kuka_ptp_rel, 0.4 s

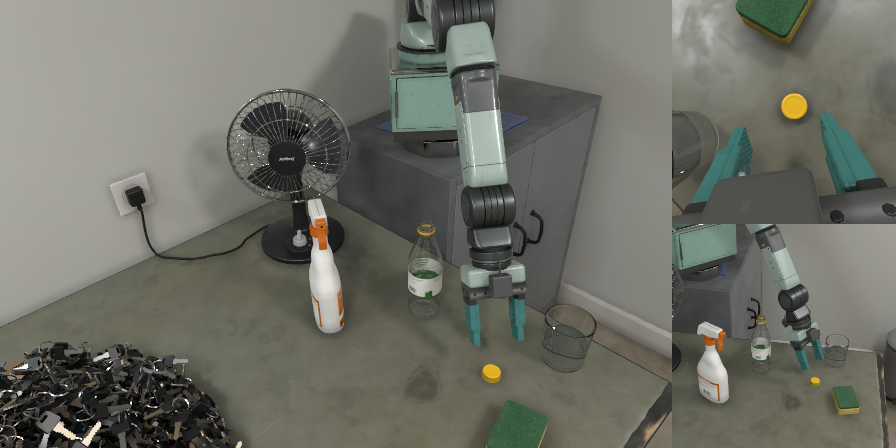R joints -4 81 4 65 -5 9 -2, 671 42 70, 42 7 -90, 18 -98 0, 64. Camera 1292 -132 716, -83 -11 -55, -8 99 -8

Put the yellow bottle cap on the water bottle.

PTP_REL {A1 -0.85, A2 4.89, A3 -1.68, A4 -11.96, A5 1.69, A6 8.48, A7 2.67}
GRIP(51.7)
